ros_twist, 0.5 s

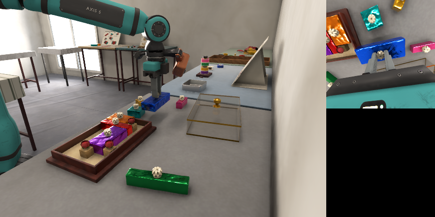R 416 388 905, 0 0 -100, -12 99 0, 21. Camera 807 -220 1137, -47 79 -38, 86 51 -1

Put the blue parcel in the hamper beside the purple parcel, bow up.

twist: {linear: {x: -0.059, y: -0.217, z: 0.060}, angular: {x: 0.00, y: 0.03, z: -0.04}}
gripper: {position: 0.000}
